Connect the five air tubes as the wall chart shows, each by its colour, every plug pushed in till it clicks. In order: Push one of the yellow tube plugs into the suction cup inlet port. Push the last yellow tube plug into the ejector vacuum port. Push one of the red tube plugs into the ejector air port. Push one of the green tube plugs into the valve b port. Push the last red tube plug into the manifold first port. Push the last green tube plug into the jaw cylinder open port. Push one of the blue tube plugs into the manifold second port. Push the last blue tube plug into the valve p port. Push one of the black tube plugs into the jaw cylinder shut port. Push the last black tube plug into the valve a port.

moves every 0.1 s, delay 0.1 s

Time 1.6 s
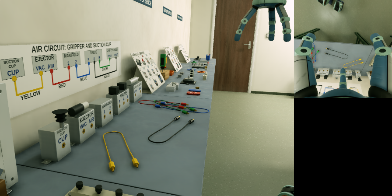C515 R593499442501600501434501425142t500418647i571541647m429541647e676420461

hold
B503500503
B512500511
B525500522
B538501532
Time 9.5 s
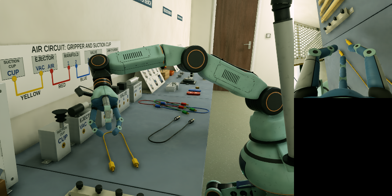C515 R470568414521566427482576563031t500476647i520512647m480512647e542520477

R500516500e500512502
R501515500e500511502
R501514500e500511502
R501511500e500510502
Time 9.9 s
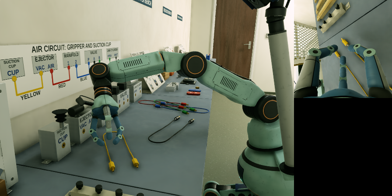C515 R471576414521566427482576563031t500476647i520512647m480512647e542525478

R500506500
hold
hold
hold
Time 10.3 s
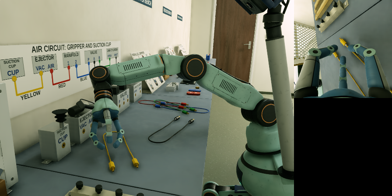C515 R471578414521566428482576563031t500476647i520512647m480512647e542528478

hold
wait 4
R501502498t500503499i496498499m504498499
R502504495t500506498i492496497m508496497
R503508489t500502499i497498499m503498499
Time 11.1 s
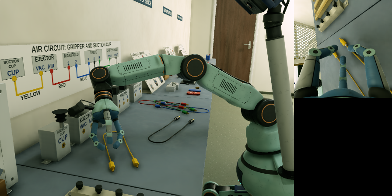C515 R471578413521566428482576563028t500478646i519511646m481511646e542528478

R504513482t500499501i502501501m498501501
R505516479t500498501
R505517480
R503515486
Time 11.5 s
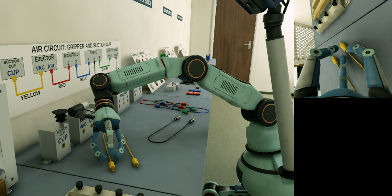C515 R473584406521566428482576563027t500478646i518510647m482510647e542528475

R501511493
R500507498
R501506499
Ri501503501m499504501
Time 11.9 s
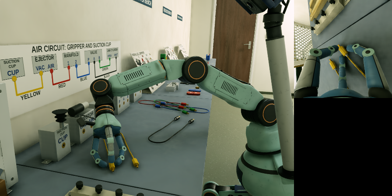C515 R473587403521566427481576563025t500478646i518508646m482507646e542529473

Rt500502500i497502500m503502500
R500505499t500509496i488497495m511497495
Rt500517492i479491488m520492489
Rt500519490i477490485m523490486
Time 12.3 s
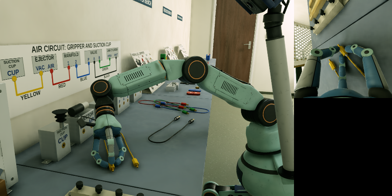C515 R474588403521566428481575563013t500484644i514505644m487504643e542529473

Rt500509496i482494491m517494491
Rt500505498i484495492m515495492
Rt500511494i477491485m523491485
Rt500513493i475490483m525490483
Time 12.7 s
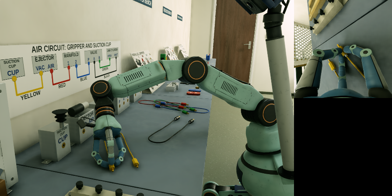C515 R474589403521565427481576563009t500489642i513503643m487503643e542530473

Rt500513492i474490482
Rt500513492m525491483
Ri474491482
hold
Rm526491483
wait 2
R499498501i473491481m527491481
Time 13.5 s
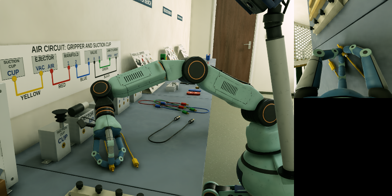C515 R474589403521565427481576563008t500490642i512503643m488503643e542530473

R499493501
R499481502
R500469503t500511494i472491480m528491480
R499463504499502499500
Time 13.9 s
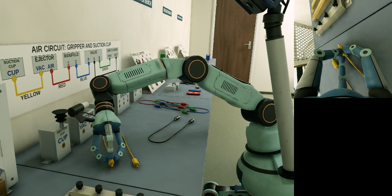C515 R473583403521566428482576563007t500491641i512503643m488503643e542529473

R498464504498506498500
R497474505497512497500
R496484505495518496500t500510494
R495494504494524496500i471492480
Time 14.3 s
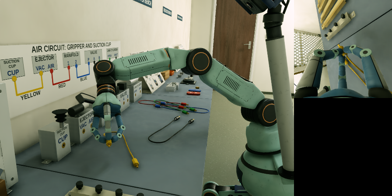C515 R472570405513562423493578562006t500491641i512503643m488503643e546522476

R495498503494528496500
R495500503495529497500
R495501503496530498500m529492479
R495500503497529498500
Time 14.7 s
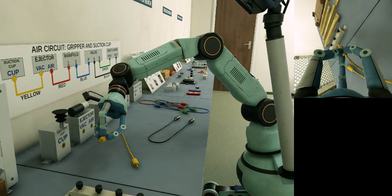C515 R469568406483555418521583552006t500491641i512503643m488503643e557508481

R495500503498529498500t500509495
R495500503499528499500i471492479
R495500502499527500500
R495500501499527500500i470492479
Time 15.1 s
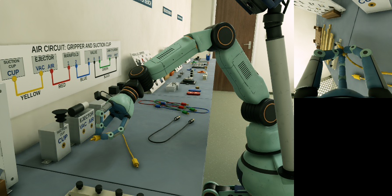C515 R465568408451553431542584535006t500492641i512503643m488503643e568499483

R494500501500527499500
R494501501501526499500m530491478
R494501500500526499500t500508496
R494500500500527499500i470492478
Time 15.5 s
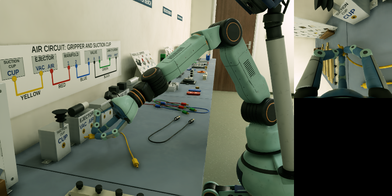C515 R462569410428554455553583515006t500492641i512504643m488503643e573496480

R493499500501527499500
R493500499501527498500m530492478
R493501499500527498500
R491503499500526499500t500507496
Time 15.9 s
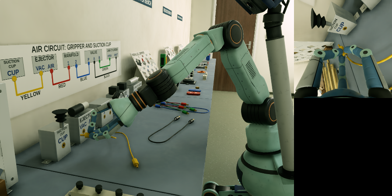C515 R459569411418556488557582492006t500491642i512504643m488503643e571498472

R489506500500523499500i469492478m531492477
R485513502500518499500
R481519504500513499500
R480521504500507500500
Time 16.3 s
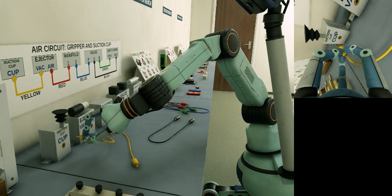C515 R453573413419558513554581475006t500491642i512504643m488503643e565506462

R483520504i469492477
R489513503t500506497
R494507501
hold
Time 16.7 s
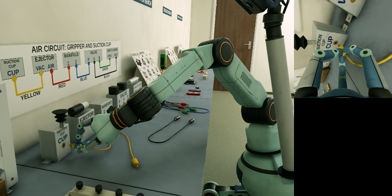C515 R447580415420558516552581472007t500491642i512503643m488503643e559513458

Rm531492476
hold
hold
Rt500505497
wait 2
R498500500t500505498
R496499500i468493477
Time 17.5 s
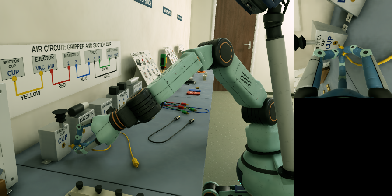C515 R447581415420557516552581473007t500491642i512503643m488503643e559514458

R496499499500501500500
R496499499
R496499499m531493477
R496499499
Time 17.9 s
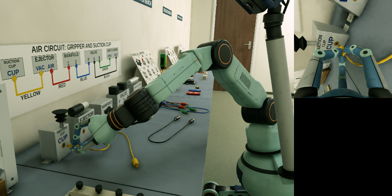C515 R445580414420558517552581472007t500491642i512504643m488503643e558515457

R496500500500500501500t500504498
R495500501
R495500502m532493476
R495500502
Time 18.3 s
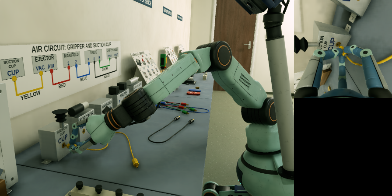C515 R443580414419557517551581472007t500491642i512504643m488503643e557516457

R494500502
R493500502i469494478m531493478
R491500503t500503499
R490501503
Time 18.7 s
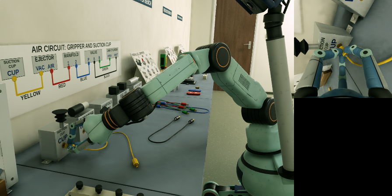C515 R441580415419557517552581472007t500491642i512504643m488504643e556517456

R491501504m531493477
R490501504
Rt500501500
hold
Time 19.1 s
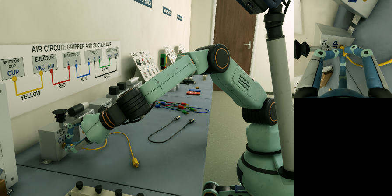C515 R439580415420557517552581472007t500492641i512505643m489505643e555519456

R497501501t500511492i474487482m525487482
R500501501
R501501500
R502501500
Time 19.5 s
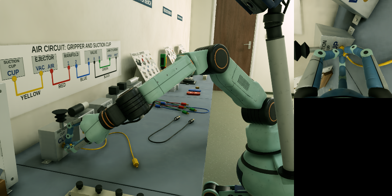C515 R439580416419557517552581472006t500493641i513504643m488504643e555518456

Ri474489482m526489482
R501500500i474490482m526490482
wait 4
Rt500511493
hold
Ri473491481m527491481
hold
Rt500508495i480492487m520492487
Rt500503498i492497496m508497496
Rt500499500i501500500m499500500
Rt500497500i502502500m498502500
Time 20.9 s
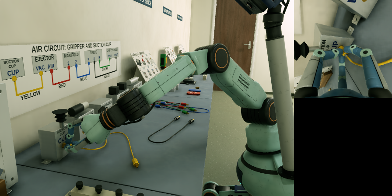C515 R440580415419557517551581472008t500491641i513503644m487503643e555518456

Rt500497500i503502500m497502500
hold
hold
Rt500495502i502503501m498503501
R501498500t500492504i503505502m497505502
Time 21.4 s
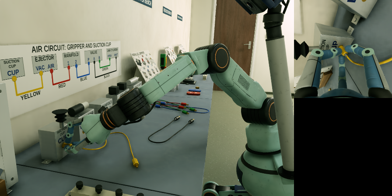C515 R440580415419557517551581472015t500488641i517505644m484505644e555518456

R506493498t500491504i503505502m496505502
R511488496t500493503m497504502
R517483496500498500500i502502501
R520481496501495499500
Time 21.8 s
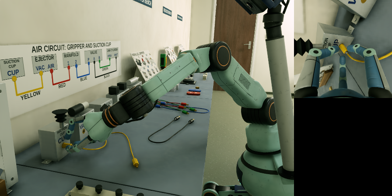C515 R443576414419557516551581472028t500478646i519510646m480511646e559513458

R518486498503490500500
R516493500504484500500
R516498503504477500500i500501500
R518500505504472501500
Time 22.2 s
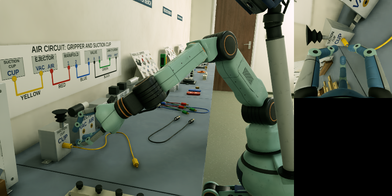C515 R450571413418556506555582484030t500477646i520511646m480511646e564506463

R519501505503471501500
R519501505503471500500t500499500
R519501505503470500500
R519501505502470500500
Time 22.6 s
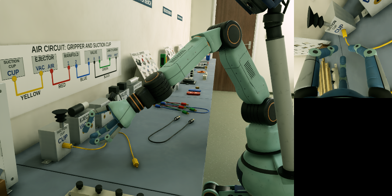C515 R459572414421556474555583512031t500477646i520512646m480511646e571498476

R519502505502470500500
R518502504502471501500
R518502504502471500500
R517501504502471500500
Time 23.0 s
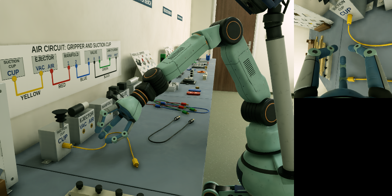C515 R468572415439557445543582537031t500476646i520512646m480511646e574495484

R517501504503470500500
R517501504503469500500
R517502504503469499500
R516502503503469499500
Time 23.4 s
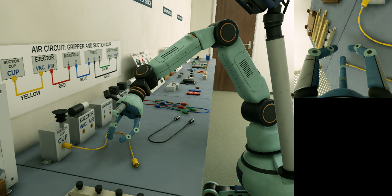C515 R477572416468559426522580555031t500476646i520512646m480511646e571496487

R516501503504469499500
R514502502504471499500
R511505501503476499500
R507510501502482499500
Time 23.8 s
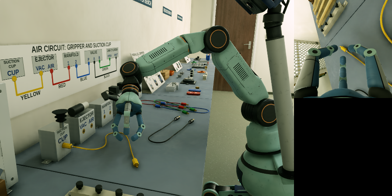C515 R485573418503564423495577564031t500476646i520512646m480511646e563503486

R504514500501489499500
R501517500
R500513500500499500500
R500507500
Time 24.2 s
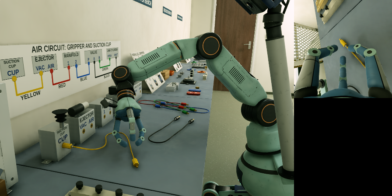C515 R488579418517565426485576564031t500476646i520512646m480511646e557508484

hold
R500501500
hold
hold
hold
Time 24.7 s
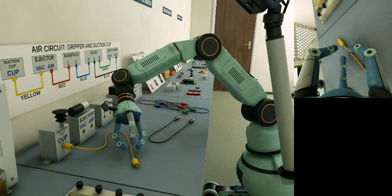C515 R488581418517566426484576564031t500476646i520512646m480511646e556509484

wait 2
R500501498t500501500i498499499m502499499
R501503495t500506498i492495497m508496497
R503506489500499500500t500502499i497498499m503499499
R504509483t500506498i493496497m507496497
R504511481t500499501i500500501m500500501
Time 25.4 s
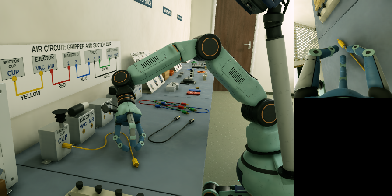C515 R489583415518566427484576564022t500480645i516509645m485509645e555510482

R505512482t500503499i496498498m504497498
R504511487t500497502i505503503m495503503
R502509493
R500506497
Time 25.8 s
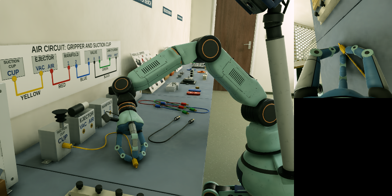C515 R490587408518566427484576564018t500481645i514508644m486508644e555511480

Ri504503502m496504502
R500504499t500504500i500502502m500502502
Rt500505498i496500499m504500499
Rt500511495i488496495m512496495
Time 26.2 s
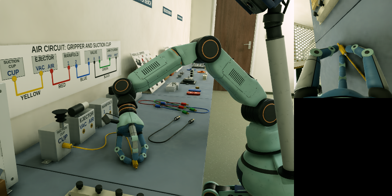C515 R490588408518566427484576564020t500480647i516507645m485506645e554511479

Rt500514493i482493490m518493490
Rt500510496i486495493m514495493
Rt500502500i494499498m506499498
R500501500t500503499i493498497m507498497
